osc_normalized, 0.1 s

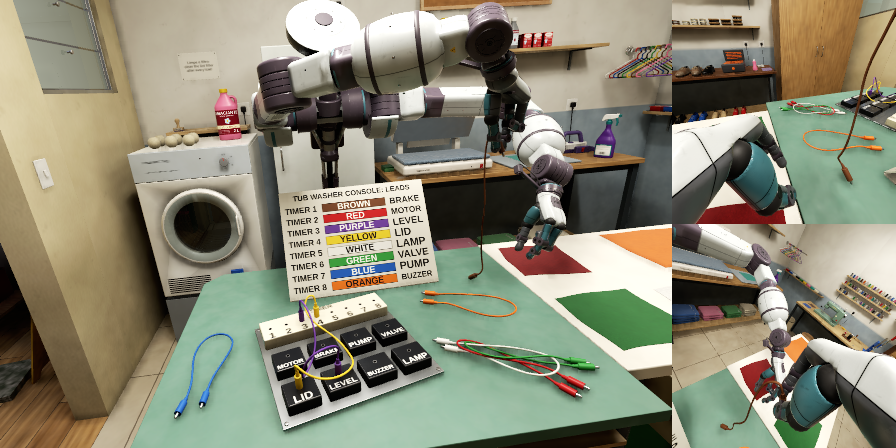R 642 338 391, -4 -2 -100, -41 91 0, 0, tips 23 43 153, 26 69 155, 8 56 79. L 584 473 83, 0 -49 -87, -100 1 -1, 17, tips 21 -32 153, 23 -85 154, 9 -54 93. Base. Camera 1442 -127 536, -93 8 -35, 11 99 -7

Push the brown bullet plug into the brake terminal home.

[0.000, 0.000, 0.000, 0.000, 0.000, 0.000, 1.00, 0.000, 0.000, 0.000, 0.000, 0.000, 0.000, 0.000, 0.000, 0.000, 0.000, 0.000, 0.000, 0.000, 0.000, 0.000, 0.70, 0.000, 0.000, 0.000, 0.000, 0.000, 0.000, 0.000, 0.000, 0.000, 0.000, 0.000, 0.000]
